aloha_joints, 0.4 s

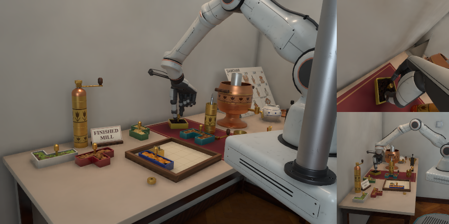R joints -11 49 80 -64 51 84, 785 38 65, 0 0 -100, 64 -77 0, 25, tips 21 34 177, 21 100 178, 9 62 106, -14 57 94, -30 56 85. Torso joints 464. Camera -393 597 407, 89 -38 -25, -38 -92 4
[-0.199, 0.855, 1.400, -1.109, 0.882, 1.466, 0.18, 0.021, 0.034, 0.177, 0.021, 0.100, 0.178, 0.009, 0.062, 0.106, -0.014, 0.057, 0.094, -0.030, 0.056, 0.085, 0.464]

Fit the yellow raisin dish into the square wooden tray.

[-0.201, 0.856, 1.406, -1.114, 0.875, 1.480, 0.12, 0.021, 0.039, 0.177, 0.022, 0.093, 0.178, 0.009, 0.062, 0.106, -0.014, 0.057, 0.094, -0.030, 0.055, 0.084, 0.464]
